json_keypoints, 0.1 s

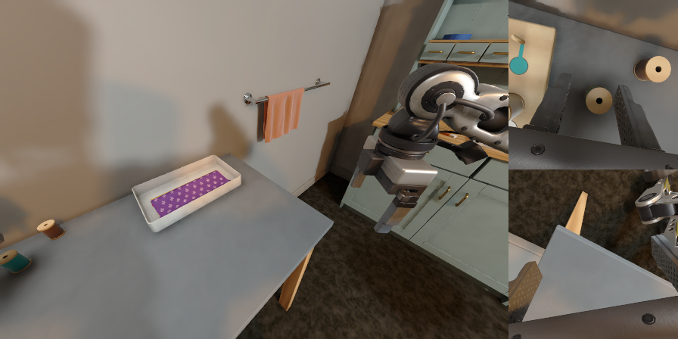R 330 -275 162, 0 0 -100, -97 23 0, 108. L 382 523 92, 34 25 -91, 60 -80 0, 43. Base. Camera 126 -12 422, 79 -11 -60, -14 -99 0
{"right": {"points": [330.5, -274.8, 282.3, 392.3, -289.3, 162.1, 267.8, -260.5, 162.5]}, "left": {"points": [341.9, 493.2, 201.5, 401.1, 498.0, 92.5, 363.3, 548.4, 92.4]}, "base": [0.0, 0.0, 0.000]}

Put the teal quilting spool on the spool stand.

{"right": {"points": [330.6, -274.8, 282.2, 392.4, -289.3, 162.0, 267.9, -260.4, 162.4]}, "left": {"points": [344.3, 483.3, 186.5, 403.7, 484.5, 77.5, 369.0, 537.1, 77.4]}}
